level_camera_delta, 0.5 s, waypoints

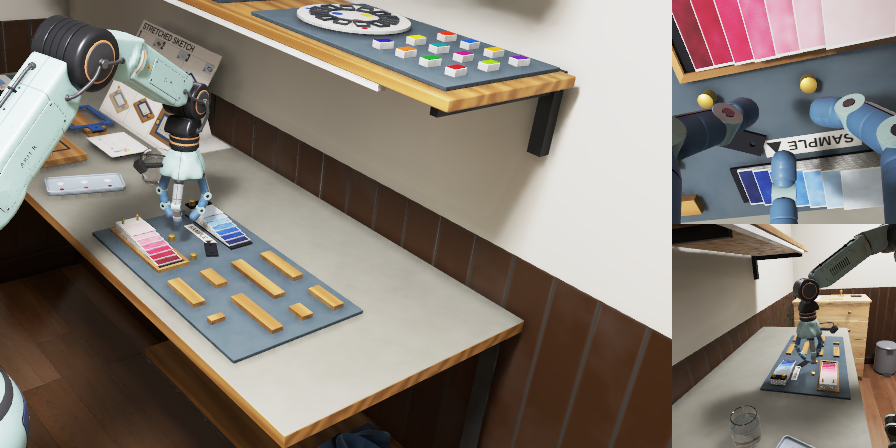R -250 759 1506, -2 100 -6, 2 6 100, 38, tips 0 -27 146, 24 14 147, -24 14 147. Base. Camera 833, 5 44 90, 99 -10 0

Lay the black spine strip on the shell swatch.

R544502488502394502501i499500500m500500500 B500500500
